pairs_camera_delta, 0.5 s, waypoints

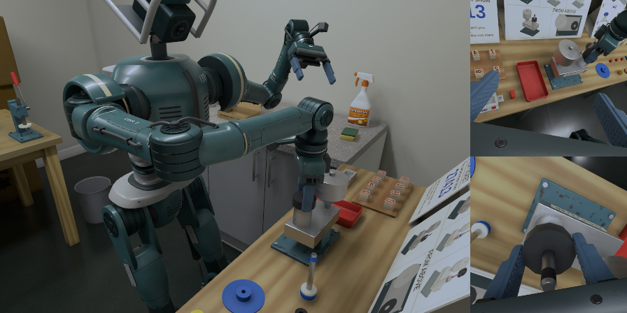R 162 99 762, -1 90 43, 2 -43 90, 55. L 247 -240 986, 20 88 -44, -91 -1 -42, 110. Base. Camera 573, 1 -90 -43

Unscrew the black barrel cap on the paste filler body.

R: position x=+1 y=+0 z=+1 rotation rx=+0.4 ry=-22.4 rz=-10.7 grip=+13 | L: position x=+0 y=+0 z=+0 | base forward=+0 left=+0 turn_left=+0.0
